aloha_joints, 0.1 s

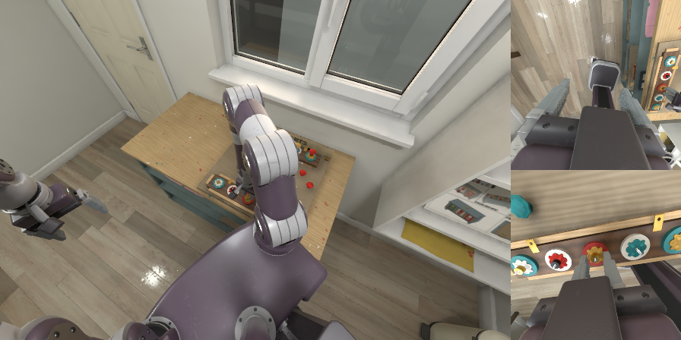R joints 22 32 46 109 -1 -7 50, 293 -284 86, 0 0 -100, -95 -31 0, 29. L joints -2 13 2 110 0 55 2, 415 177 395, 0 0 -100, 0 -100 0, 94. Torso joints 804. Base. Head -43 57. Camera -6 -48 886, 40 -37 -84, -68 -73 0
[-0.033, 0.231, 0.037, 1.913, 0.000, 0.961, 0.033, 1.00, 0.389, 0.553, 0.800, 1.906, -0.010, -0.122, 0.880, 0.31, 0.804, 0.000, 0.000, 0.000, -0.745, 1.001]

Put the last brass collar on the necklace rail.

[-0.034, 0.228, 0.041, 1.910, 0.000, 0.963, 0.034, 1.00, 0.509, 0.449, 0.737, 1.990, -0.046, -0.037, 0.795, 0.31, 0.803, 0.000, 0.000, 0.000, -0.745, 1.000]
